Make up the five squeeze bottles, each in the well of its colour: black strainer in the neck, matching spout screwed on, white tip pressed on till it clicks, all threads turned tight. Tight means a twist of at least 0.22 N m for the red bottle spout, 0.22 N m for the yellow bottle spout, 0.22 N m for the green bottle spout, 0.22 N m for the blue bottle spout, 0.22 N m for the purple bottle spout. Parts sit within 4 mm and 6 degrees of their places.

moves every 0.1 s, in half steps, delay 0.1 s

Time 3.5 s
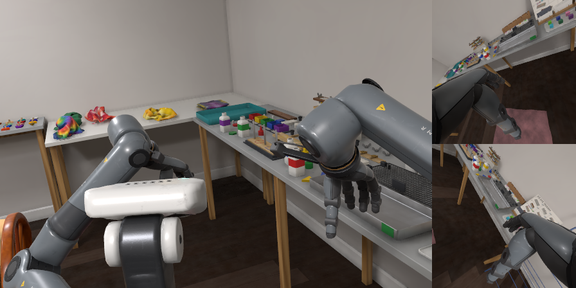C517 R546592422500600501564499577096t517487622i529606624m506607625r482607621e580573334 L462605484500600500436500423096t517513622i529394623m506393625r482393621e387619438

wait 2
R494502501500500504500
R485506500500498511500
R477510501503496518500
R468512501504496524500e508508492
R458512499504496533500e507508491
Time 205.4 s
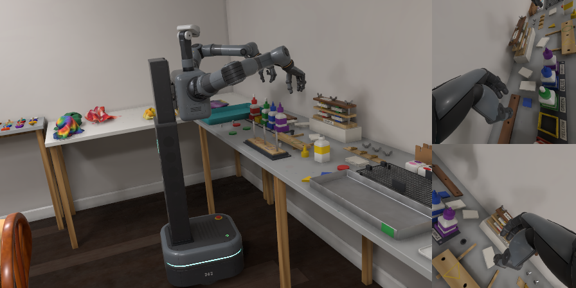C517 R591599780501600499582499557044t517517623i526577625m506577624r487540567e510560699 L568602890497600503410496544032t516477623i526429625m506429625r487460567e463551932

L504510483503498503500e520526506
L503510486503496503500e518530507
L503508486503494501500e517534508
L503506488502492499500e515538509
L503506492502490499500e513544510
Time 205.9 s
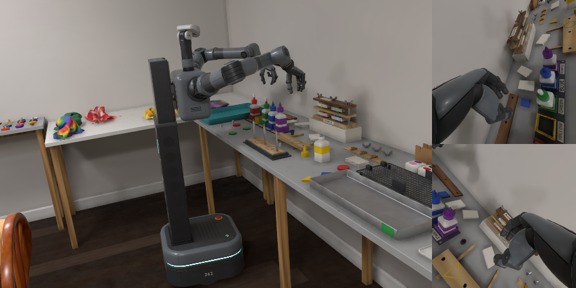C517 R591599780501600499582499557044t517517623i526577625m506577624r487540567e510559699 L568605886495600506409493541032t516477623i526429625m506429625r487460567e468558933

R499500498 L502504499499488498500e508546509
L501500506497486497500e501542508
L498498512497486497500e495540509
L497496514497484497500e497544508
L497496519497484497500e492540508
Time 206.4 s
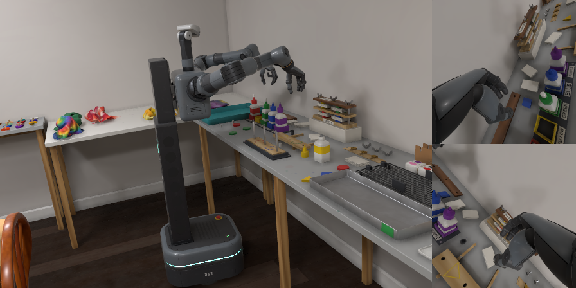C517 R591599780501600499582499557044t517517623i526577625m506577624r487540567e510559699 L569605886497600503405496529032t516477623i526429625m506429625r487460567e469570936

L496496521498484496500e492536506
L496496521498486496500e489530505
L496496517497488497500e491524504
L496498515497490499500e493520503
L498498510499494498500e496514502
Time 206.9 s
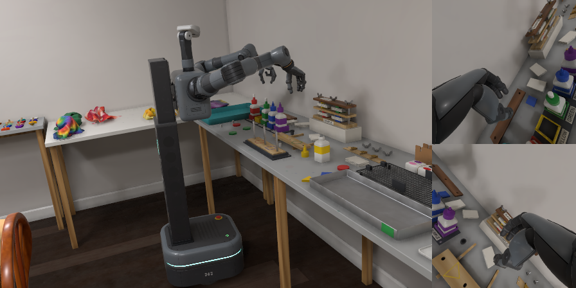C517 R591598780501600499582499557044t517517623i526577625m506577624r487540567e510559699 L568604892500600500401500516032t516477623i526429625m506429625r487460567e467579937

L498500505e496508502
hold
hold
hold
hold
B495500506
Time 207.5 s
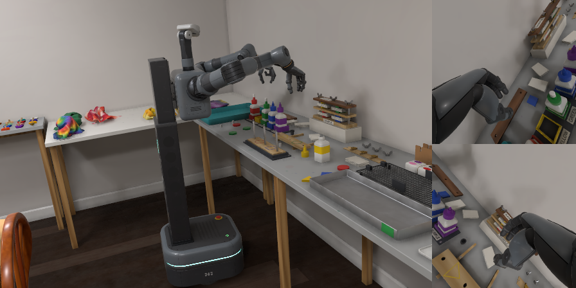C517 R591599780501600499582499557044t517517623i526577625m506577624r487540567e510558699 L568604893500600500401500515032t516477623i526429625m506429625r487460567e466580938

B482500519
R496498502 L496498502 B467499536
B458498547
R486490504 L486492502499498498500 B459498545
L494498501 B470499530
